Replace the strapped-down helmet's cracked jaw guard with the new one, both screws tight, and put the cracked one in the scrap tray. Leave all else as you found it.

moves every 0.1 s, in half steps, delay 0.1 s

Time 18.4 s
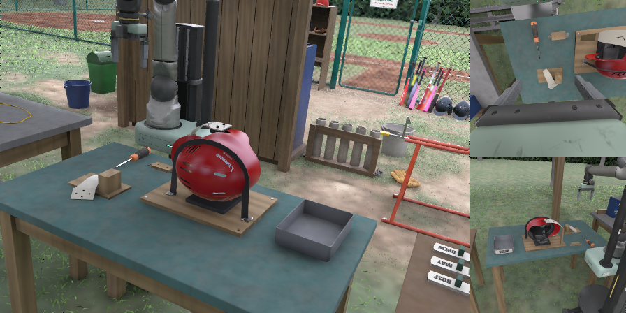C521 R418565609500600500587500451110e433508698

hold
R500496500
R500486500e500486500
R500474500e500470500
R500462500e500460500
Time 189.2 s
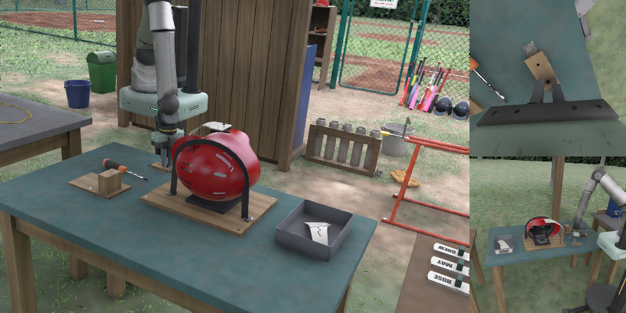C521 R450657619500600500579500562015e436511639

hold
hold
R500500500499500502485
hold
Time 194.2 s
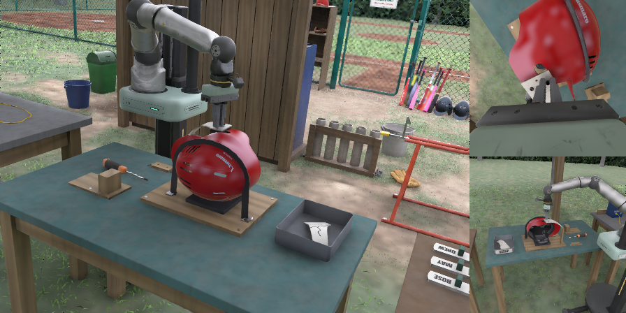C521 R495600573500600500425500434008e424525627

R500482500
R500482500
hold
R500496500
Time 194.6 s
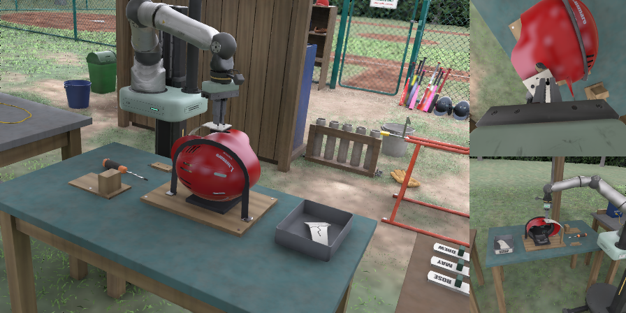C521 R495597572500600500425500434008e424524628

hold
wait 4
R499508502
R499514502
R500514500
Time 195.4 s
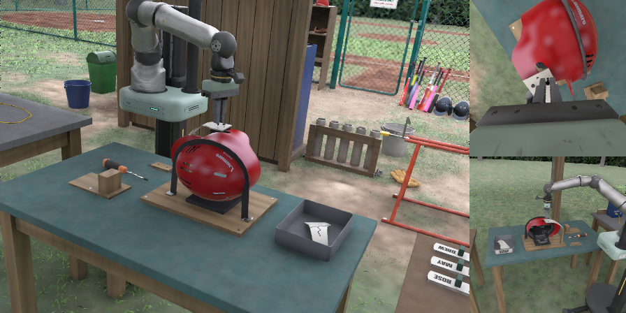C521 R495597573500600500425500434008e424524628

R500512500
R500514500
R498512499
R498508499
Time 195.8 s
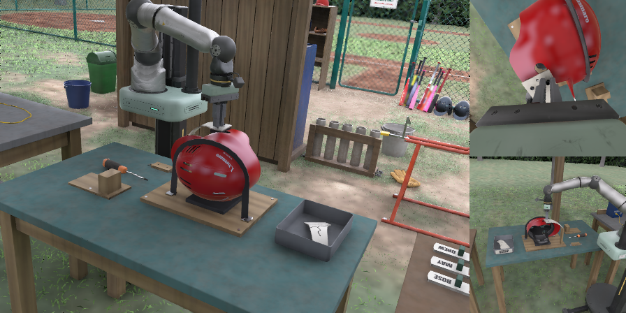C521 R495600573500600500425500434008e424525628

hold
hold
R500498500
R500490500
R500482500
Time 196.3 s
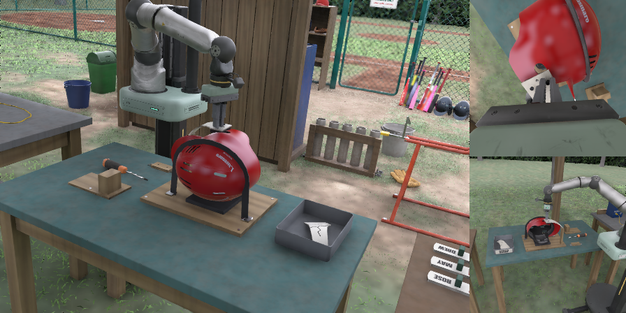C521 R495600573500600500425500434008e424525628

R500480500
R500488500
R500496500
hold
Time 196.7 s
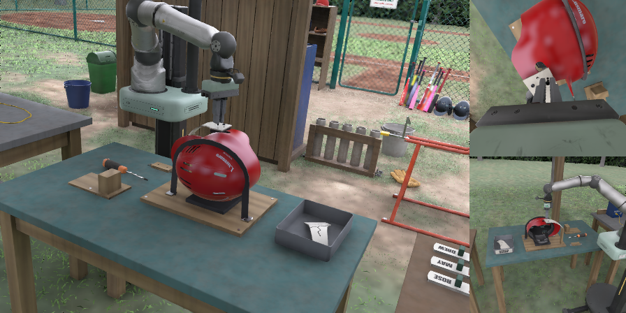C521 R495597573500600500425500434008e424524628

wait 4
R500506500
R497512501
R497516501
R500514500
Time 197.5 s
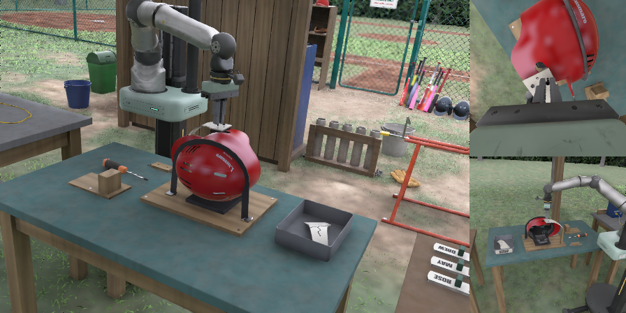C521 R494598573500600500425500434008e424524628

R500512500
R500514500
R500516500
hold
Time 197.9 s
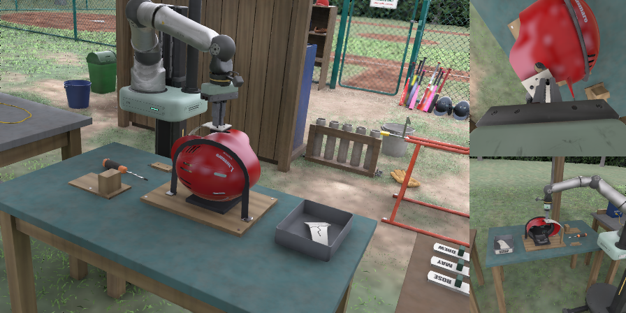C521 R494599573501600500425500434008e424524628

hold
hold
R497502501
R497492501
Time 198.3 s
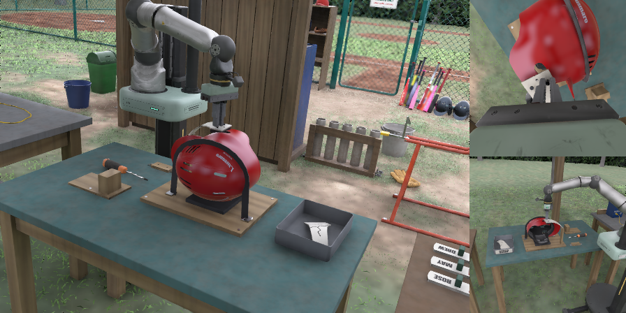C521 R494600573501600499425500434008e424525628

R500482500
R502478501
R500486500
hold
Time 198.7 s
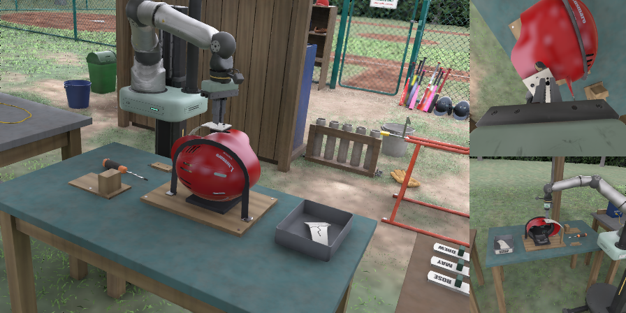C521 R494597573500600500425500434008e424523628

R500500500
hold
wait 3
R500506500
R502512501
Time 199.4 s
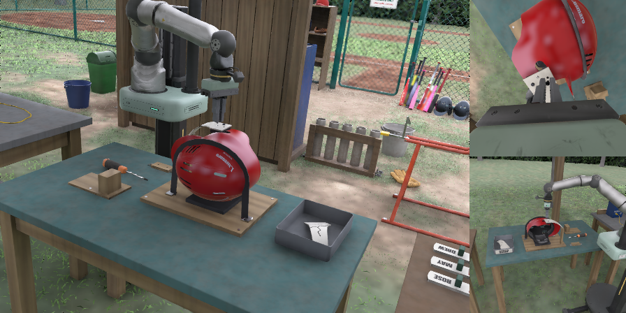C521 R494596573500600500425500434008e424523629

R503514499
R503512499
R500512500
R500512500
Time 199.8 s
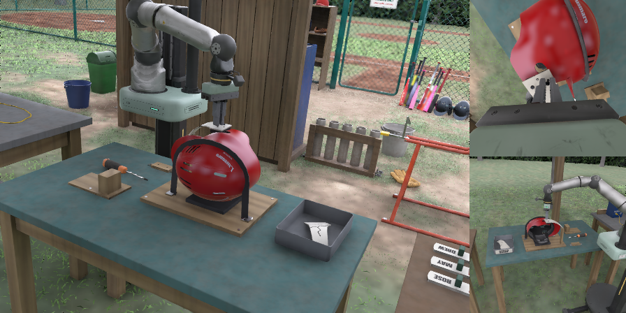C521 R495599573500600500425500434008e424524628

R498510499
R500508500
R500506500
hold
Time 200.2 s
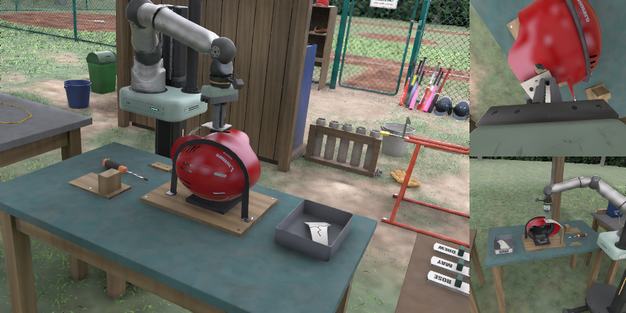C521 R494601573500600500425500434008e424525628

hold
R500500500500544500500e504498500
R500500500500588500500
R502500501500604500500
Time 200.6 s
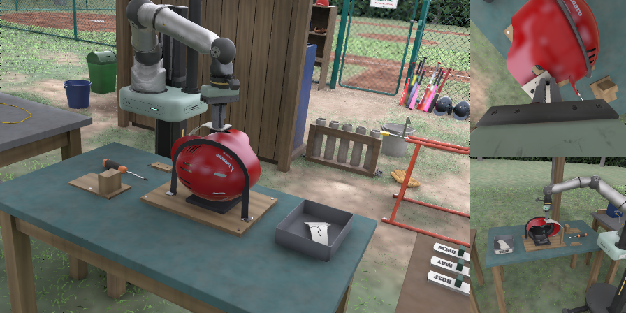C521 R494601573500600500412500453008e424525628

R502500501500604500500
R502500501500604500500
R504500502500606500500
R504500502501606498500
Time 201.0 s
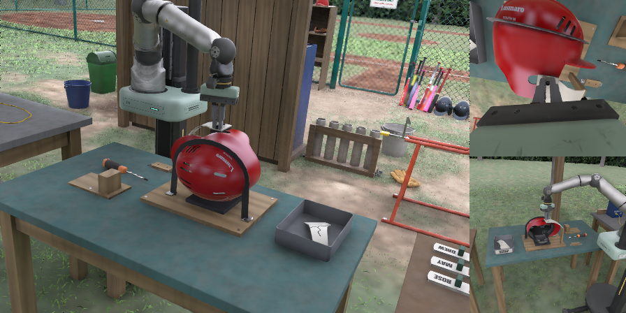C521 R494601573499600500405500530008e428521630

R504500502501604498500
R504502500500604500500e516490509
R504502500500604500500
R506502500501606498500
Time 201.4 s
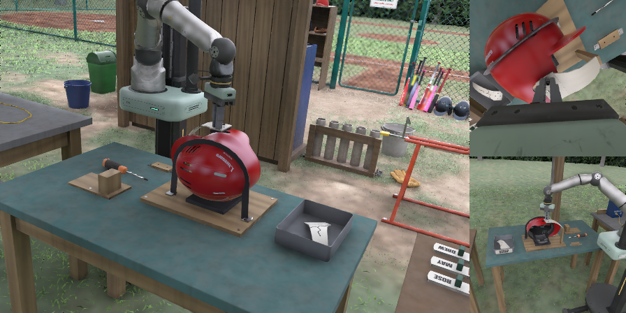C521 R494601573499600500455500589008e432517633

R506502500501606498500
R507502499500604500500
R505502498500604500500
R505502498499606497500
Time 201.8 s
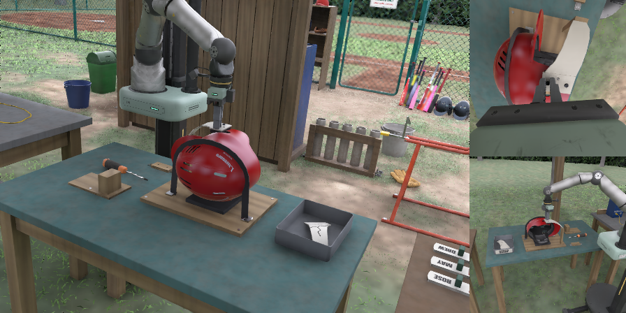C521 R494601573499600500533500594008e436514636

R505502498499606497500
R505502498500604500500
R505502498500604500500
R505502498498606499500
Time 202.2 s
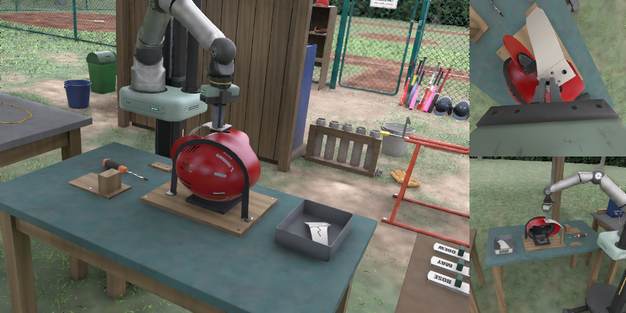C521 R494601573499600500591500542008e441512639

R503502497498606499500
R503502497500606500500
R503502497500606500500
R503502497500604500500
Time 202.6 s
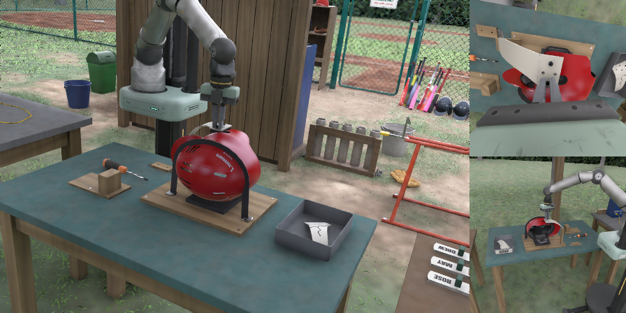C521 R494601573500600500596501473008e446511642

R503502497500604500500
R503502497500606500500
R503502497500606500500
R503502499500606500500
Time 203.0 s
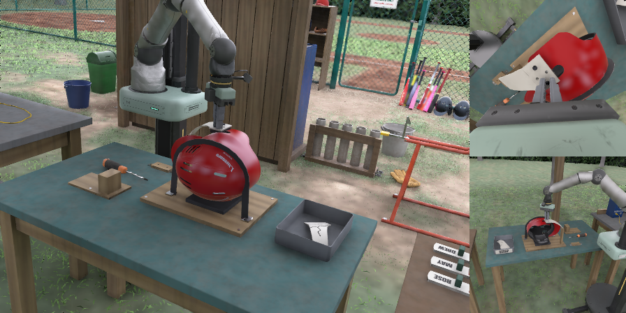C521 R494601573500600500548500412008e452510645

R503500499500606500500
R503500499500604500500
R503498499500604500500e518504509
R503498499500606500500
